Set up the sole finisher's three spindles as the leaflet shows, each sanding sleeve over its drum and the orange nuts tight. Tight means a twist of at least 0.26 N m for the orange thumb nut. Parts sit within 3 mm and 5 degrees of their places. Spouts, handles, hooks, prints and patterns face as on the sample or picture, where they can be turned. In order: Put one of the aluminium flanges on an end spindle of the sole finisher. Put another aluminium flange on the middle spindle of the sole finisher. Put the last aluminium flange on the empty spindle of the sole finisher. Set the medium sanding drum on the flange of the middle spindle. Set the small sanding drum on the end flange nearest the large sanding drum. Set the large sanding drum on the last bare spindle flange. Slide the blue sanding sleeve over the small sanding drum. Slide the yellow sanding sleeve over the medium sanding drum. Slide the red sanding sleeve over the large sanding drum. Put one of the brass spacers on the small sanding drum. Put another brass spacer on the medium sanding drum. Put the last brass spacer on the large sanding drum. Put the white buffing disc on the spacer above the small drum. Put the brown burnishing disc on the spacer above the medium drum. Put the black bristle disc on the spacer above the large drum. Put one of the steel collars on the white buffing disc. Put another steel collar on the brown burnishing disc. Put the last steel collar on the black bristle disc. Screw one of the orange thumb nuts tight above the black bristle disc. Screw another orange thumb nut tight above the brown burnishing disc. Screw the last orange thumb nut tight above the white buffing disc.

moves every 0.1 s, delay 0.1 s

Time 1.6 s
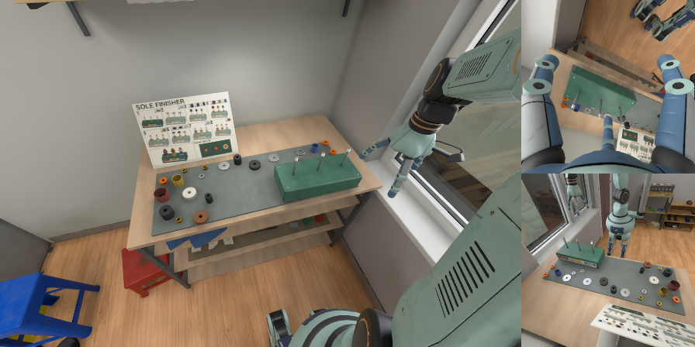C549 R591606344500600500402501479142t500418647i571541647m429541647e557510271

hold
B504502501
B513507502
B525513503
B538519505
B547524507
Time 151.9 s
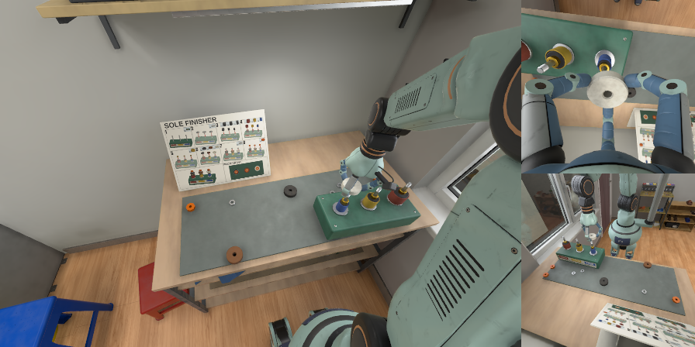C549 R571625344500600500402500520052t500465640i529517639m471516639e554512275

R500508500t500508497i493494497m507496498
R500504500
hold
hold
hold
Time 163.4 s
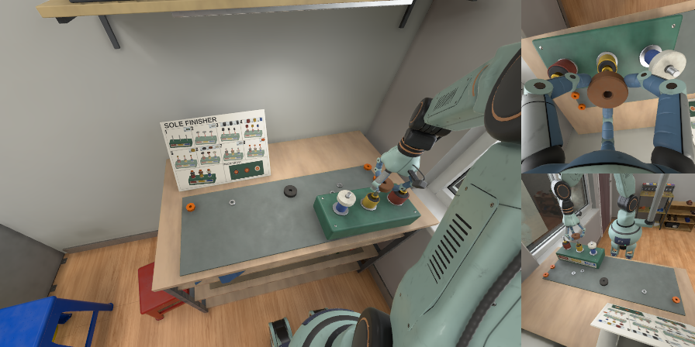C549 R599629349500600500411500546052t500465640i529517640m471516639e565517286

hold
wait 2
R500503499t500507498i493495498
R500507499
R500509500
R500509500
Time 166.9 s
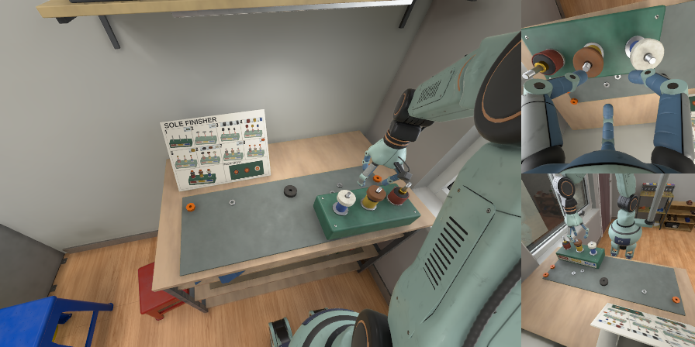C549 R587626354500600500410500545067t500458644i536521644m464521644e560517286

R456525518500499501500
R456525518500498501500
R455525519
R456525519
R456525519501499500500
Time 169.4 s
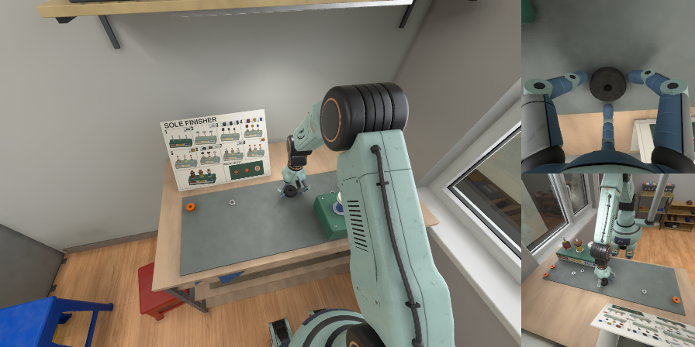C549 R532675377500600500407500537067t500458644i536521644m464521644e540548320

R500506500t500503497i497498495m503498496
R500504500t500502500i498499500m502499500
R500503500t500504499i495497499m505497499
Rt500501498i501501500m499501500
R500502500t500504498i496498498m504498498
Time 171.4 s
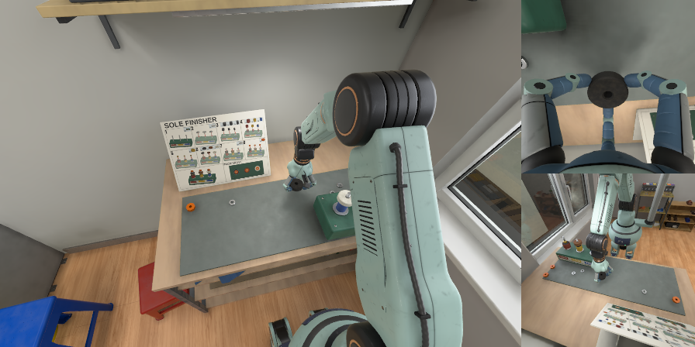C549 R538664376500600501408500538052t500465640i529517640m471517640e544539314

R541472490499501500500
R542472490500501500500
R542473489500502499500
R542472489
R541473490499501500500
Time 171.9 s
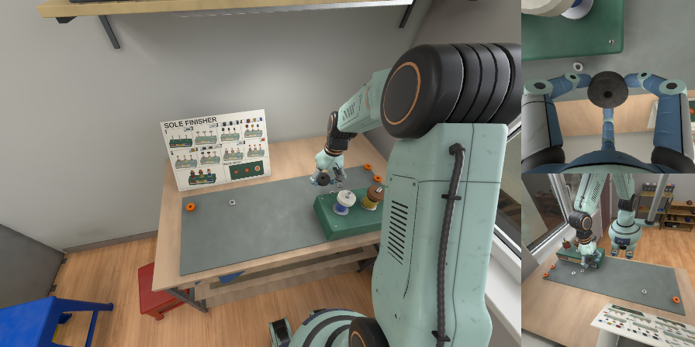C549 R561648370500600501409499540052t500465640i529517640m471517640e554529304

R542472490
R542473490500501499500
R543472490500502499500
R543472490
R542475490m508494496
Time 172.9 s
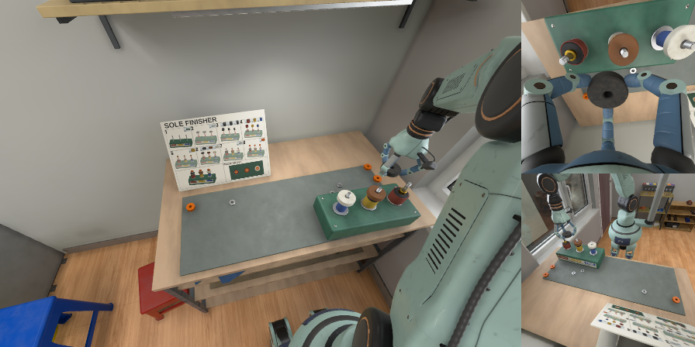C549 R608621359500600500410500544052t500465640i529517640m471516639e569521291

R538509491500501500500
R525516493
R512517497500501499500
R503514499m507495497
R500510500
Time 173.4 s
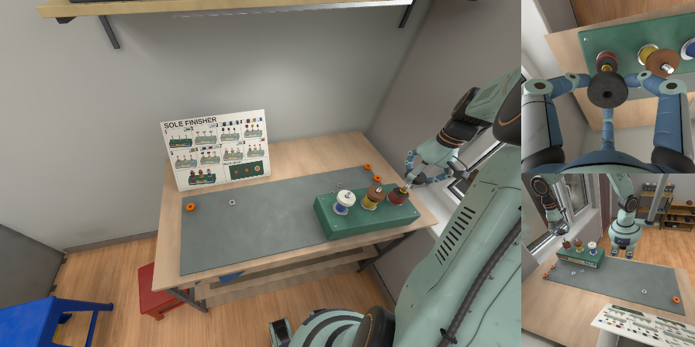C549 R626626354499600500411500546052t500465640i529517640m471516639e578525293

R500506500
hold
hold
hold
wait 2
R499503500
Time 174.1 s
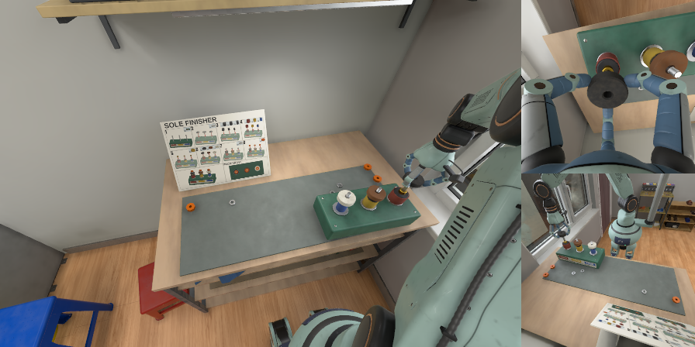C549 R626629354500600500411500546052t500465640i529517640m471516639e579526294

R499506499
R500508499
R500509500
R500512500
R500515500
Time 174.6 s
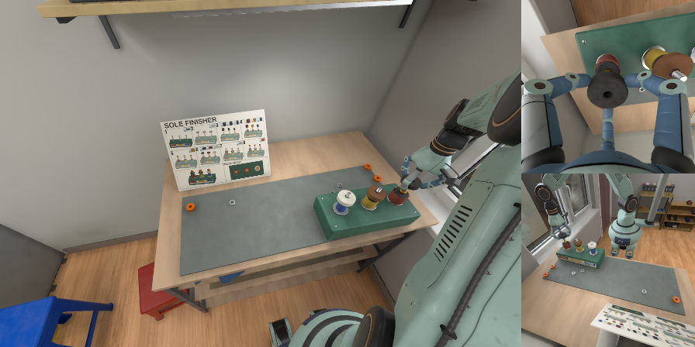C549 R626633354500600500411500546052t500465640i529517640m471516639e579526295

R500517500
R500517500i493495498m508495498
R500513500
R500509500t500506498i495496498m506496498
R500505500t500502499i498499499m502499499
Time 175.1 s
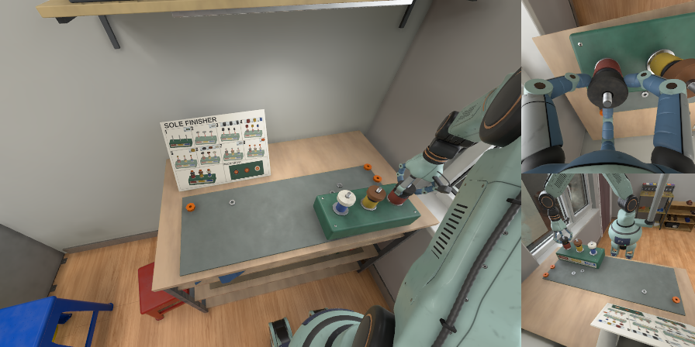C549 R626641354500600500411500546052t500465640i529516640m471516640e581529297

Rt500499501i501501501m499500501
Rt500497503i502502504m497501504
Rt500497504i502502505m497501505
hold
Rt500498502i501501501m499501501
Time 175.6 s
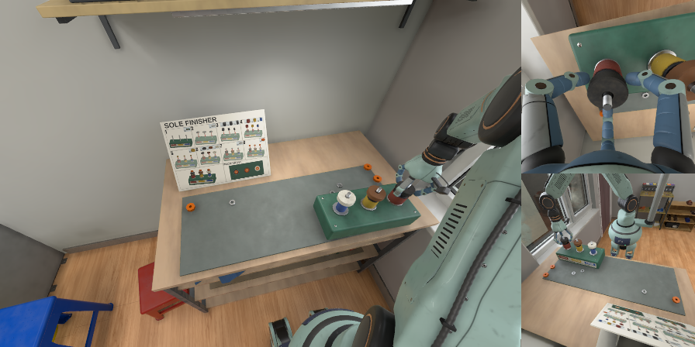C549 R626642354500600500411500546059t500462643i532519644m467518644e581530298

Rt500498501i502501500m498502500
Rt500498500i503501499
Rt500498500i503501500m497502500
hold
Ri502501500
hold
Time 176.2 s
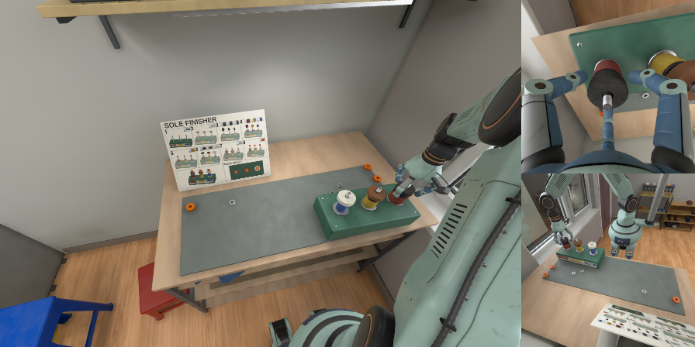C549 R626642354500600500411500546066t500459644i535520644m464520644e582530298

R500498500
R500492500
R499483500500501500500
R496474502500509500500
R490470504500519500500t500503496i495497493m505498493
R478473510500530500500t500508493i490494489m510495489
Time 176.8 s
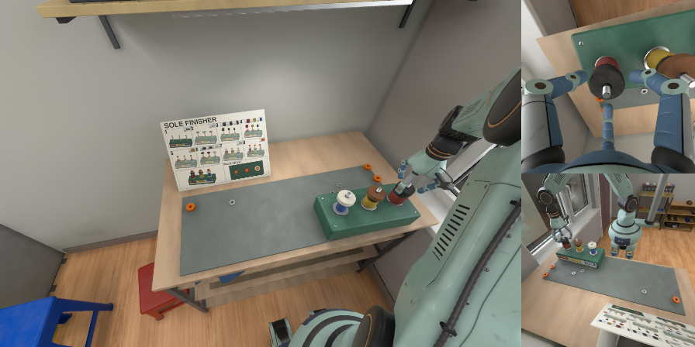C549 R625635354500600500414500551067t500459644i536521644m464520644e579527295

R467482516499538500500t500511489i490494490m510495490
R461494519499542500500t500510492i491495494m508495494
R458503520500544501500i498499498m502499498
R459512519500543501500t500503498i497498499m503498499
R460519518500544500500t500502500i499500500m501499500
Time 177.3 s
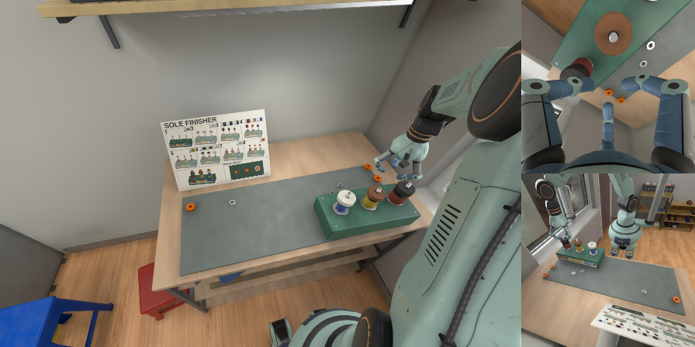C549 R606628363500600500474500596041t500472633i524514633m476514633e569525296

R463524517500544500500t500495504i495497498m505497498
R465527516500543500500t500495503i499499500m501499500
R467530515500543500500t500502499
R469532514501542500500
R474536512501535500500
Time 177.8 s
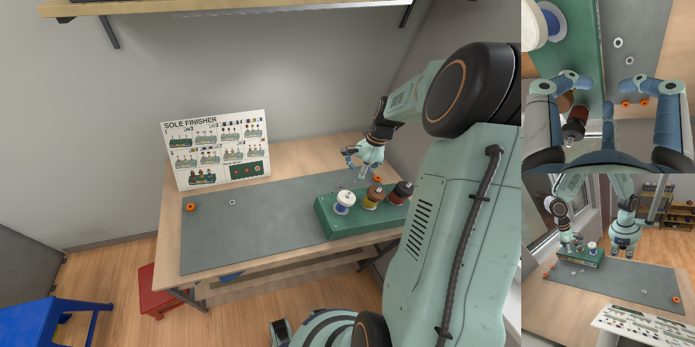C549 R588641372501600499545500589039t500469636i522512632m478513632e565529304

R480540509500525501500
R487544505500513501500
R493546503
R497540501501500500500
R499533500
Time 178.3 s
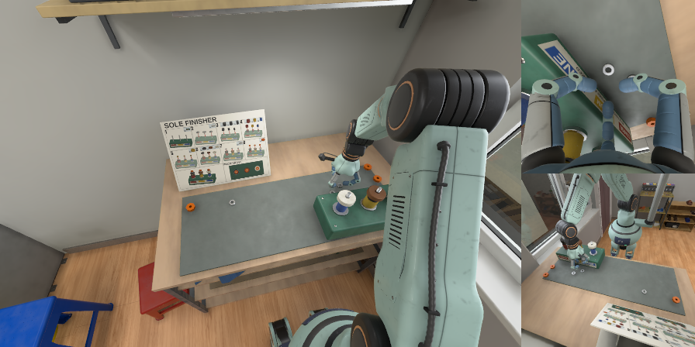C549 R578663376500600499576501565036t500474633i522512633m478513633e563541315

R500522500
R500515500
R500509500
R500505500
hold
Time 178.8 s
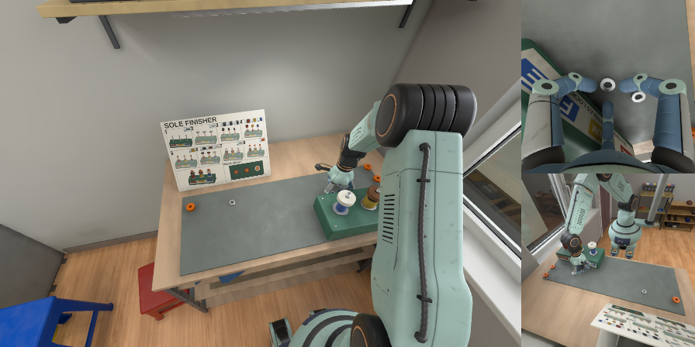C549 R577675376500600500576500565036t500474633i522512633m478513633e564547320

hold
hold
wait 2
R501507500
R502513500
R502514501
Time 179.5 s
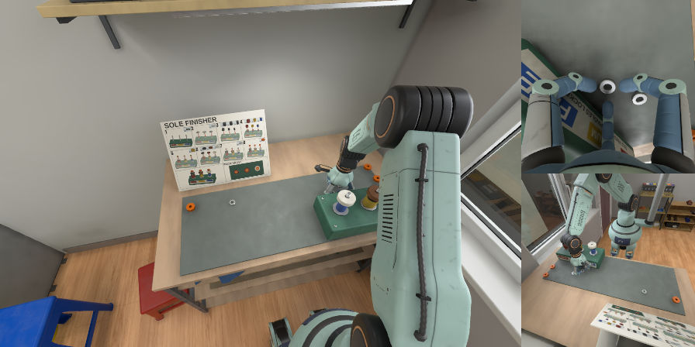C549 R578677376500600500576500566036t500474633i522512633m478513633e564548321

R501511501
R500507500
hold
Rt500505500i496498500m504498500
hold
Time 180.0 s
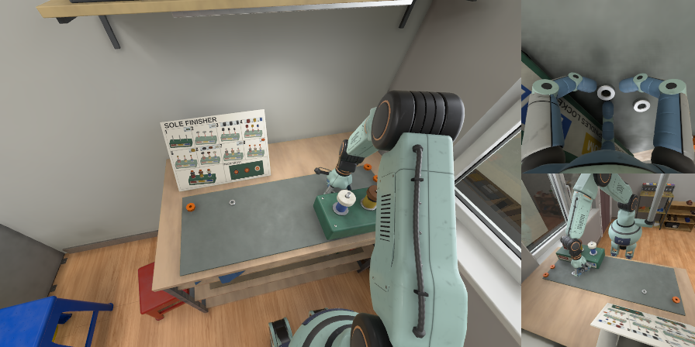C549 R578681377500600500576500566036t500474633i522512632m478513632e564551323

Ri496498500
Rt500503500i496498500m504498500
Rt500503500i496498500m504498500
Rt500503500i496498500m504498500
Rt500504500i496498500m504497500
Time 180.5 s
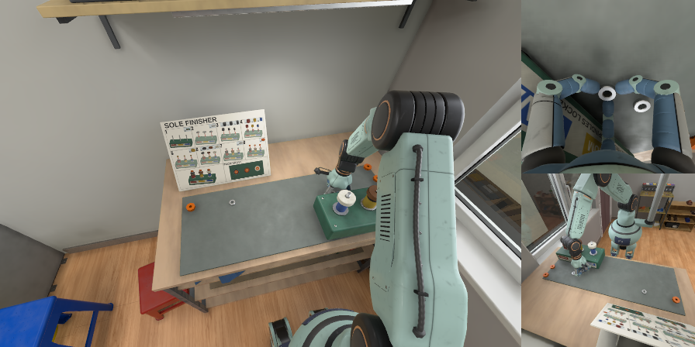C549 R578681376500600500576500565025t500479633i517510632m483510632e564551323

Rt500499500i496498500m499500500
Rt500501499i498499499m502498499
Rt500503498i496498497m505497497
hold
Rt500504498i496498497m506497497
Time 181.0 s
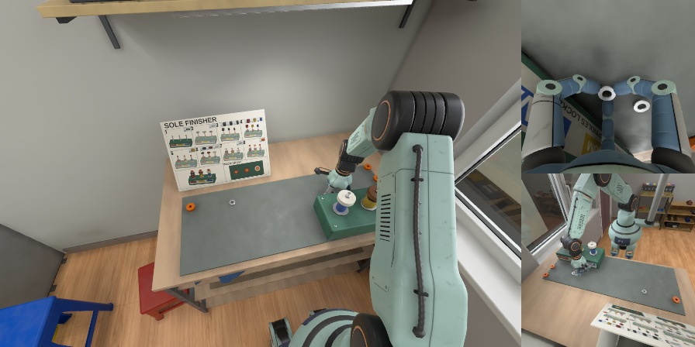C549 R578681376500600500576500566022t500479632i515508632m483509632e564551322

Ri496498498
hold
hold
R500494500
R500487500
R500478499
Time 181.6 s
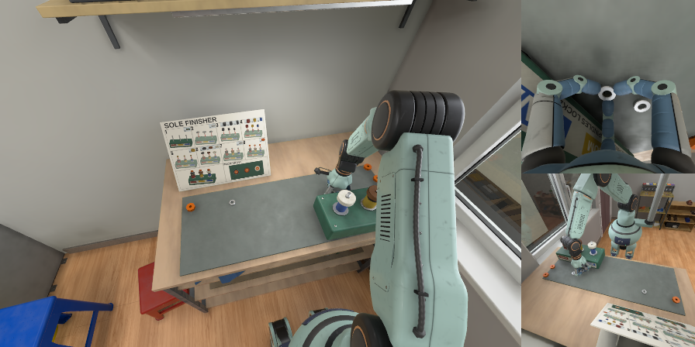C549 R578680376500600500576500566022t500480632i515508632m484509632e564551322

R500471499
R500465500
R500462500500499500500
R500461499500490500500
R499462498500479500500
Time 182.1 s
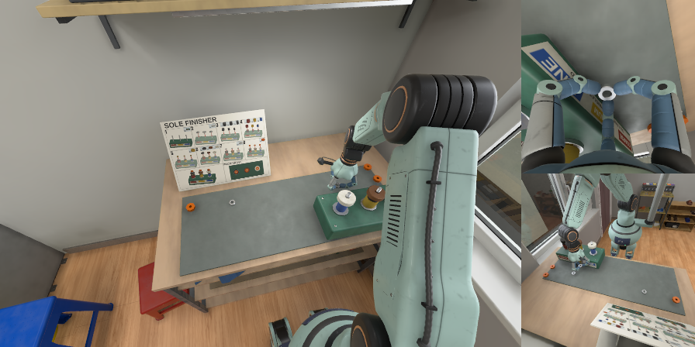C549 R578664376500600501575500566022t500480632i515508632m484509632e563541315

R498462494499467500500
R498464488499457500500
R497467482500453500500
R495470477500452500500
R494473472500452500500
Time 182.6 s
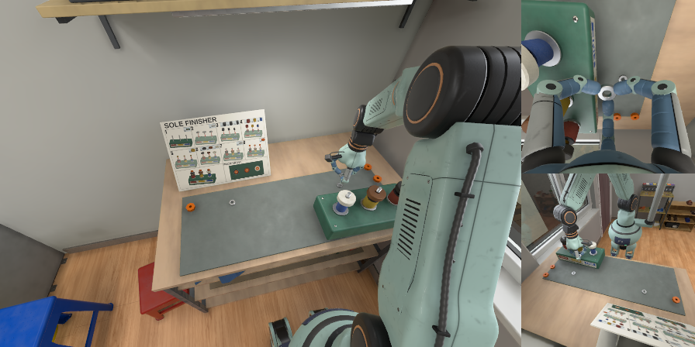C549 R577644371500600500521500598022t500480632i515508632m484509632e560529303

R493475469499451500500
R493477469499452500500
R493478469499452500500
R493479467500452500500
R494483468500454500500
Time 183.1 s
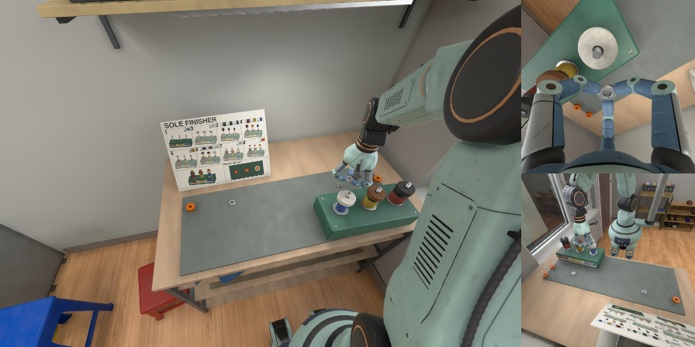C549 R574631355500600500436500577022t500480632i515508632m484509632e556517286

R495495476499461500500
R497507486499473500500
R499512494499485500500
R500511498
R500508500
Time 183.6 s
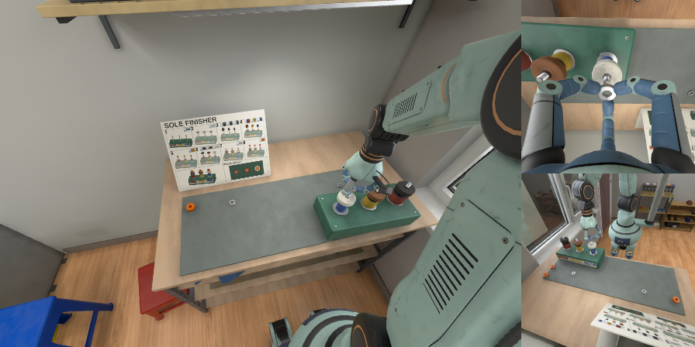C549 R572629344500600500404500527022t500480632i515508632m484509632e554513277

R500504500
hold
hold
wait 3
R500502501
R501505501
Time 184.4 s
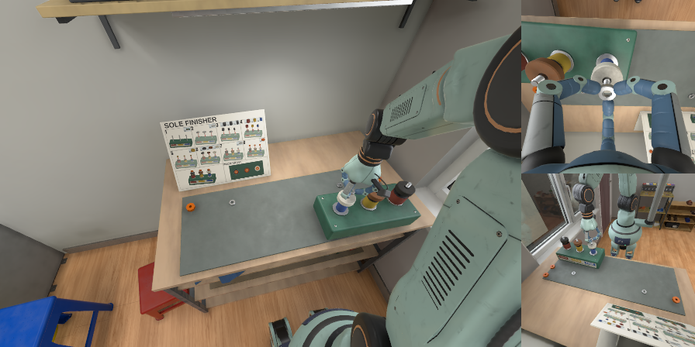C549 R572631344500600500404500527022t500480632i515508632m484509632e555513279

R501507501
R500509500
R500510499
R500511500
R500510500
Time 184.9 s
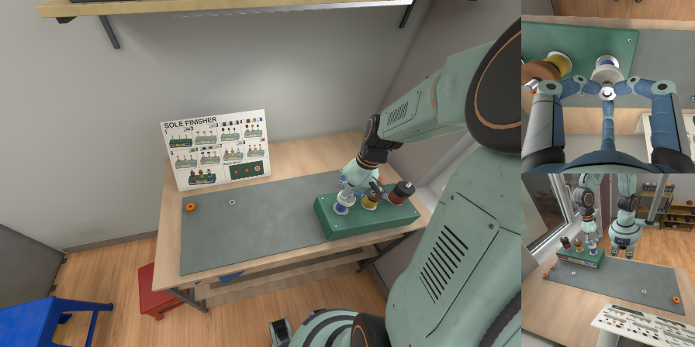C549 R572635344500600500404500527021t500480632i515508632m484509632e555514282

R500507500t500502499m503497498
R500504500t500501500i499499500m501499500
Rt500499500i501501500m499501500
Rt500497500i503502500m497502500
Rt500495500i504503500m496503500
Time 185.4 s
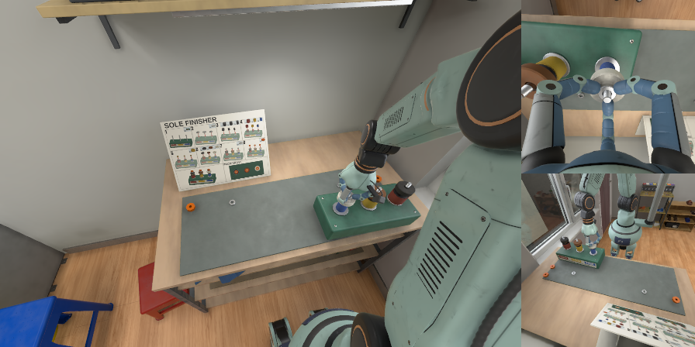C549 R572639344500600500404500527023t500479632i516508633m484509632e556515284

Rt500494500i507504500m494503500
Rt500497500i505503500m496502500
hold
hold
hold
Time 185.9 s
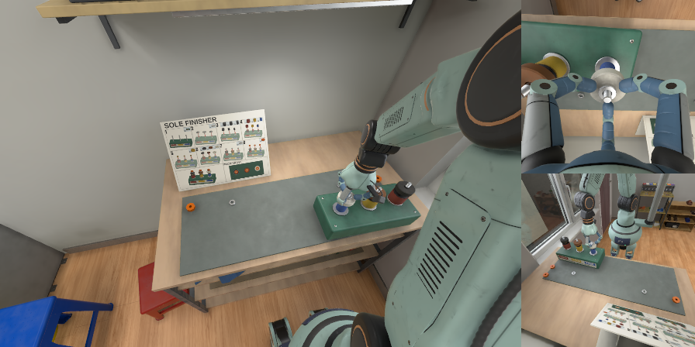C549 R572639344500600500404500527036t500474632i522513632m478513632e556515284

hold
R500491500
R498481500
R489474502
R478472504
R464480507
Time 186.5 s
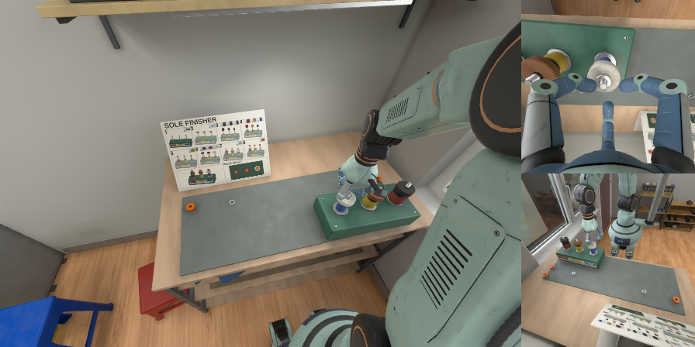C549 R569630345500600500404500527036t500474632i523513632m478513632e554513280

R453492509
R448501511
R448508511500501501500
R448514510
R451518509
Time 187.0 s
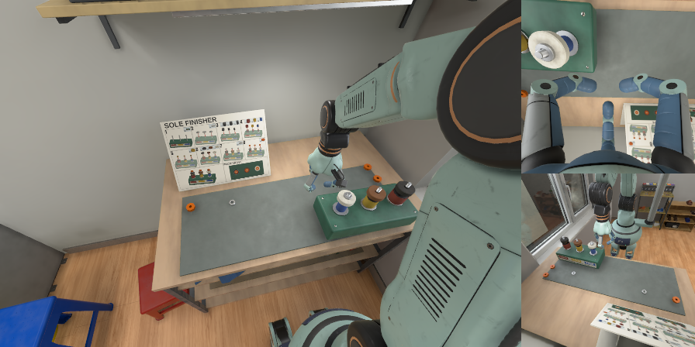C549 R543629349501600500404501528036t500474632i523513632m478513632e548513279

R452521509
R452522510
R452523510
R452523509500501501500
R452523509
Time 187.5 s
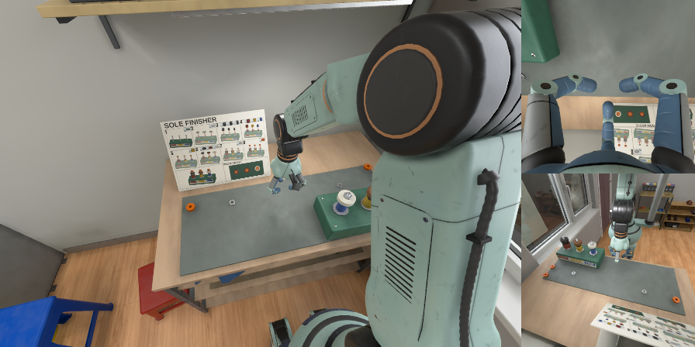C549 R517640354501600500404501528036t500474632i523513632m478513632e538520290

R452523509
R452523509
R452523509
R453523509501501500500
R453524509
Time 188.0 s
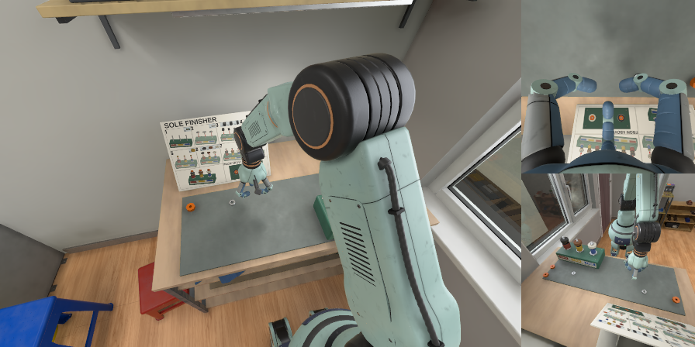C549 R490653359500600500404501529036t500474632i523513632m478513632e524532301

R455527509
R458531509500500501500
R473532506
R487531502
R496525501
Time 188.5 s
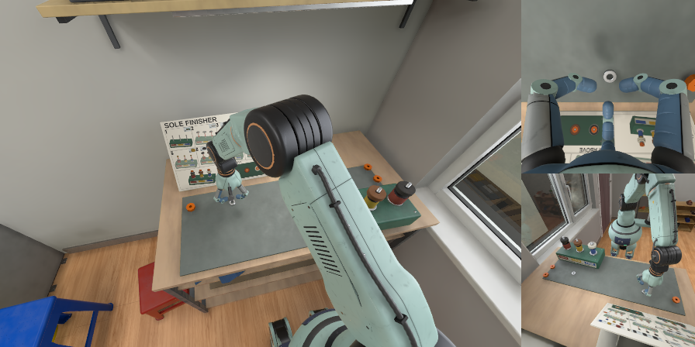C549 R470668363501600499404501529036t500474632i523513632m478513632e510548309

R500518501
R501510500
hold
hold
hold
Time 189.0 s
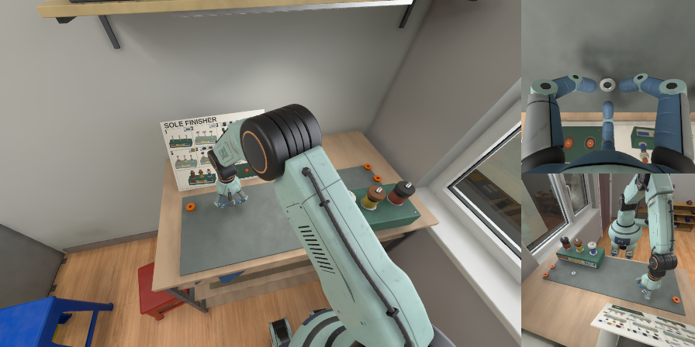C549 R470675363500600500404500529036t500474632i523513632m478513632e508553312

hold
R500507501500502500500
R500514502500503500500
R500515501
R500512501
R500507500
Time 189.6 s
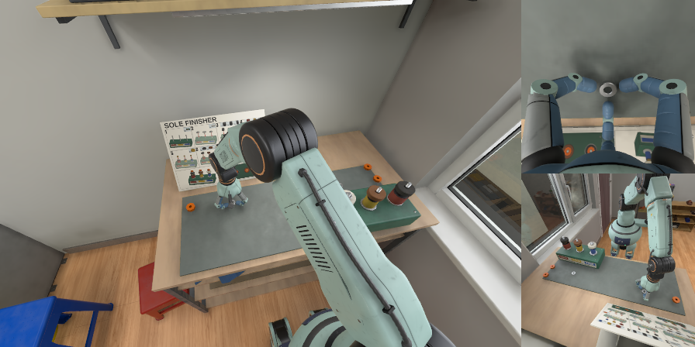C549 R470680363500600500405500532036t500474632i523513632m478513632e507556313

hold
Rt500506501i496498501m503498501
hold
Rm504498501
Rt500504500i496498500m504498500
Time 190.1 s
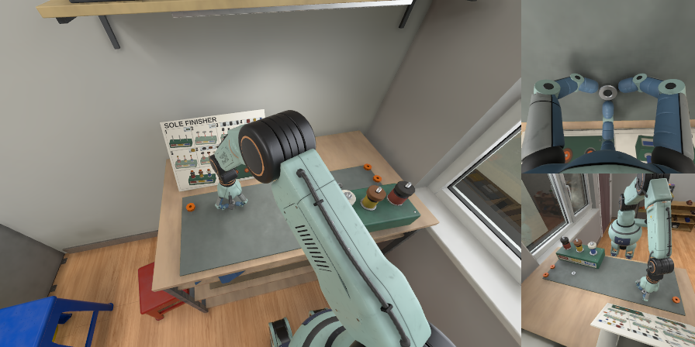C549 R470681364500600500405500532032t500477633i521512633m479512632e506557314

Ri495498500m504498500
Rt500503500i495498500m504497500
Rt500503500i496498500m504497500
Rt500499500i501500500m504497500
Rt500501499i498498499m502499499
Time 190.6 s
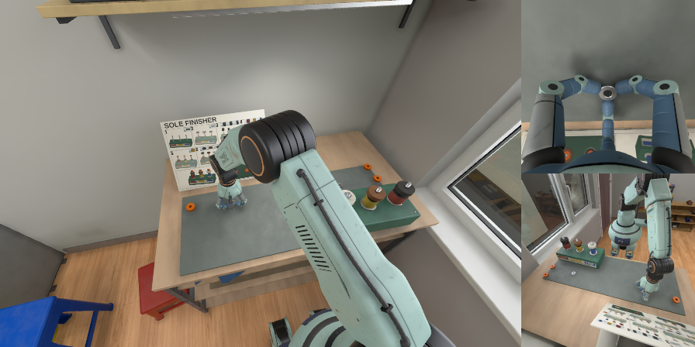C549 R470681363500600500405500532023t500481633i517510633m483510633e506557314

Rt500503498i495497497m505498497
Rm504498497
Ri494497497
hold
hold
R500492500
